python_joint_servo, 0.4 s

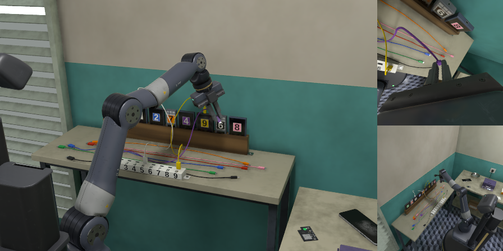R joints 22 34 37 -13 90 -68, 578 -259 1049, 20 -32 -93, 66 -66 37, 10. Torso joints 305. Base. Camera -868 -686 1639, 87 32 -38, 34 -94 -2
arm.servo_j([0.379, 0.598, 0.648, -0.224, 1.579, -1.186])
arm.gripper.move(0.010)
torso.move(0.305)
base.move(0.000, 0.000, 0.000)

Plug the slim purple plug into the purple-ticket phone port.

arm.servo_j([0.318, 0.588, 0.559, -0.090, 1.582, -0.920])
arm.gripper.move(0.000)
